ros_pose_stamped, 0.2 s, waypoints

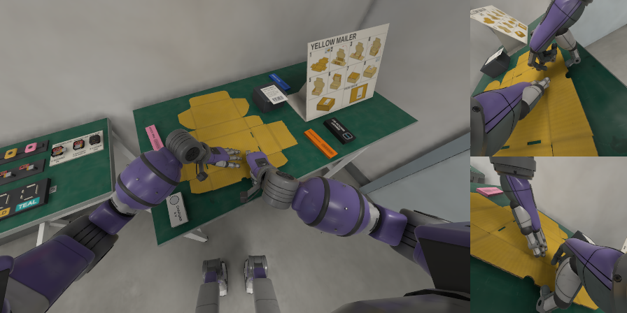R 394 -80 799, 18 3 -98, 97 14 18, 29, tips 17 16 108, 16 77 107, 6 43 74, -10 40 67. L 407 43 782, -8 15 -98, -55 82 17, 33, tips 56 -104 74, 26 -145 96, -3 -159 95, -18 -147 95. Base. Head -4 59. Camera 145 -5 1317, 52 -4 -86, -7 -100 0
right_pose: {position: {x: 0.3943, y: -0.0804, z: 0.7987}, orientation: {x: 0.653, y: 0.752, z: 0.071, w: 0.060}}
right_gripper: {position: 0.0286}
right_thumb: {thumb_x: 0.0172, thumb_y: 0.0165, thumb_z: 0.1077}
right_index: {index_x: 0.0162, index_y: 0.0769, index_z: 0.1071}
right_middle: {middle_x: 0.0058, middle_y: 0.0433, middle_z: 0.0744}
right_ring: {ring_x: -0.0100, ring_y: 0.0402, ring_z: 0.0666}
left_pose: {position: {x: 0.4073, y: 0.0427, z: 0.7824}, orientation: {x: 0.288, y: -0.954, z: -0.085, w: 0.018}}
left_gripper: {position: 0.0327}
left_thumb: {thumb_x: 0.0557, thumb_y: -0.1038, thumb_z: 0.0743}
left_index: {index_x: 0.0263, index_y: -0.1445, index_z: 0.0957}
left_middle: {middle_x: -0.0032, middle_y: -0.1585, middle_z: 0.0946}
left_ring: {ring_x: -0.0177, ring_y: -0.1468, ring_z: 0.0955}
base: {forward: 0.0000, left: 0.0000, turn_left: 0.000}
head: {pan: -0.069, tilt: 1.028}

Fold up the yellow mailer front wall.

right_pose: {position: {x: 0.4087, y: -0.0772, z: 0.8183}, orientation: {x: 0.651, y: 0.749, z: 0.092, w: 0.077}}
right_gripper: {position: 0.0120}
right_thumb: {thumb_x: 0.0187, thumb_y: 0.0228, thumb_z: 0.1033}
right_index: {index_x: 0.0163, index_y: 0.0772, index_z: 0.1070}
right_middle: {middle_x: 0.0058, middle_y: 0.0434, middle_z: 0.0744}
right_ring: {ring_x: -0.0100, ring_y: 0.0402, ring_z: 0.0668}
left_pose: {position: {x: 0.4000, y: 0.0444, z: 0.7716}, orientation: {x: 0.272, y: -0.954, z: -0.118, w: 0.036}}
left_gripper: {position: 0.0178}
left_thumb: {thumb_x: 0.0558, thumb_y: -0.1038, thumb_z: 0.0743}
left_index: {index_x: 0.0282, index_y: -0.1415, index_z: 0.0985}
left_middle: {middle_x: 0.0112, middle_y: -0.1410, middle_z: 0.1141}
left_ring: {ring_x: -0.0184, ring_y: -0.1475, ring_z: 0.0946}
base: {forward: -0.0001, left: 0.0001, turn_left: 0.000}
